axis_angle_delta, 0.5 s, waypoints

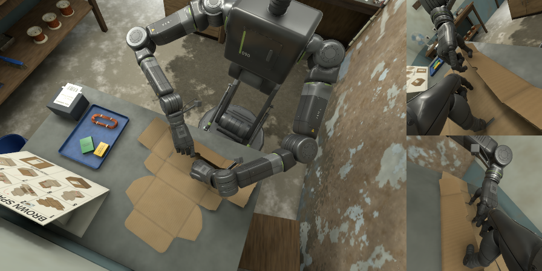R 467 -63 38, 10 15 -98, 59 79 18, 29, tips 18 16 107, 16 77 108, 6 44 74, -10 40 66, -22 39 60. L 520 40 16, 3 -2 -100, 18 98 -1, 54, tips 12 1 124, 12 -91 125, 6 -45 63, -10 -43 57, -22 -42 51. Base. Camera 724 132 900, -37 -19 -91, -53 85 4

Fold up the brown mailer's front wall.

right position: -3.1 -0.7 3.0; rotation: 0.66 -0.39 0.64 17.7; gripper: 2.6; thumb: -1.2 0.3 -0.1; index: 0.0 0.0 0.0; middle: 0.0 0.0 0.0; little: 0.1 0.0 0.0
left position: -0.4 0.2 -2.0; rotation: 0.59 0.76 -0.28 2.0; gripper: 3.9; thumb: 0.3 -0.7 0.1; index: 0.3 0.3 0.1; middle: 0.0 0.1 0.4; ring: 0.0 0.1 0.2; little: 0.0 0.1 0.2
base: 0.0 0.0 0.0
